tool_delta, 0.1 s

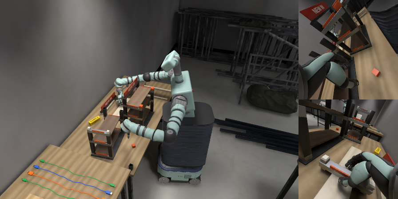R -232 1286 1718, 41 90 -15, -34 0 -94, 35, tips 13 16 104, 18 63 105, 4 64 105. L -145 1180 1183, -1 100 0, 22 0 -98, 43, tips 12 -11 105, 18 -68 106, 3 -67 105. Base. Camera 1336, 1 59 81, 100 -1 0

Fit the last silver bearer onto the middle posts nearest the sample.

R495500509500500500491t500508499i500494499m500497500 L500500500500500500501t500501500i500500500m500499500 B500500500
